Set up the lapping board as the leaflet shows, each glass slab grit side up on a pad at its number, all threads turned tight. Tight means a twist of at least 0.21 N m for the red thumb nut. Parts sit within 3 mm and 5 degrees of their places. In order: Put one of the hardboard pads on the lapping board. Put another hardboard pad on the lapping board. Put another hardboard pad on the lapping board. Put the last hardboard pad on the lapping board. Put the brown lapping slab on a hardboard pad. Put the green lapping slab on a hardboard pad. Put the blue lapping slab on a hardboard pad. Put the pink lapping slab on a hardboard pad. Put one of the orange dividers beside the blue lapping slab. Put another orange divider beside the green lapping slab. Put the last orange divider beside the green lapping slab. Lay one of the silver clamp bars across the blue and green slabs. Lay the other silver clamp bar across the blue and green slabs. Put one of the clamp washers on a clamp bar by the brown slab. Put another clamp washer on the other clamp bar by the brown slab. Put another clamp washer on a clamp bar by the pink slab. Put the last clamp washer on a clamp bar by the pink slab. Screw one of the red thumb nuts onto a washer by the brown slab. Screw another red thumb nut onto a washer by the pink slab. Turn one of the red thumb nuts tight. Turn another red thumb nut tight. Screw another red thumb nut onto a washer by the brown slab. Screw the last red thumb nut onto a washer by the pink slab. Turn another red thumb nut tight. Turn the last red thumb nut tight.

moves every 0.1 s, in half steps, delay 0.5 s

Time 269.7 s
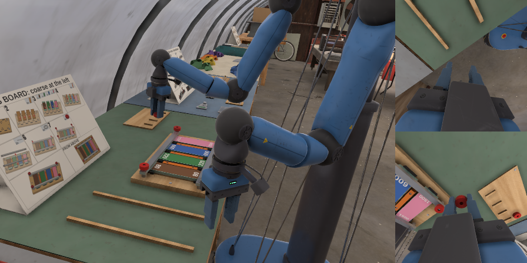C522 R475609542497600500421497561028e554576542 L525611389499600499588502548043e591577428

R552500382498454499500
R552500382499454497500
R552502382501452498500
R553502383502452497500
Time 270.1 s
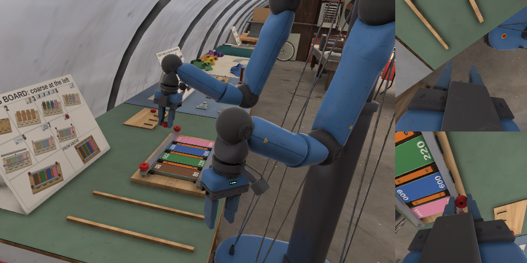C522 R486609516494600499405495530028e562578537 L525611389499600499588502548043e591577428

R553500383502454497500
R551500384501454498500
R550500386499454497500
R548500394500458496500
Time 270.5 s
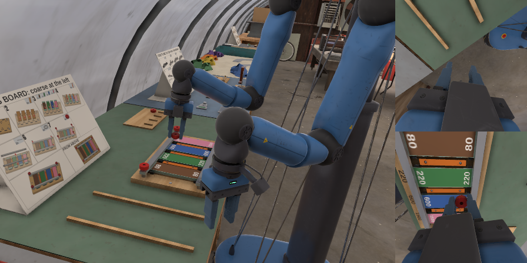C522 R497609491495600498400495495028e563577531 L525611389499600499588502548043e591577428

R543502407502462497500
R530510434501474498500
R516518463500486500500
R508522486500494500500
